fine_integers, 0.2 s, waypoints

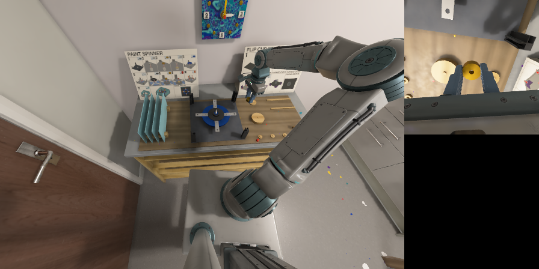R 557 -80 122, 0 0 -100, 94 34 0, 29. Base. Camera -9 154 660, 51 3 -86, 5 -100 0
55679,-7994,12200,18012,25692,24,2857,0,0,0

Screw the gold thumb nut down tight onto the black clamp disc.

54767,-5637,12291,15586,27234,29,2258,21,0,5
